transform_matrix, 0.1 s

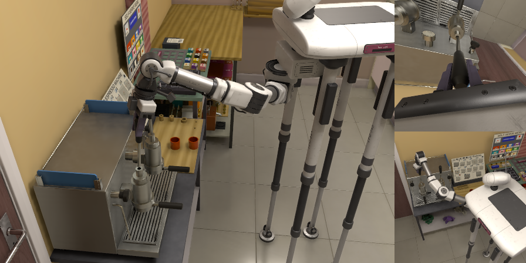R 827 314 495, 27 9 -96, -27 96 1, 28. Base. Camera 782 1364 1211, -12 -81 -57, -99 15 0
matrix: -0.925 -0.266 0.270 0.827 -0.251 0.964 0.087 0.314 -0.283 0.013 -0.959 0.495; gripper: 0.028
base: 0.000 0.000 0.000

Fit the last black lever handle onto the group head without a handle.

matrix: -0.926 -0.265 0.270 0.828 -0.251 0.964 0.087 0.315 -0.283 0.013 -0.959 0.486; gripper: 0.000
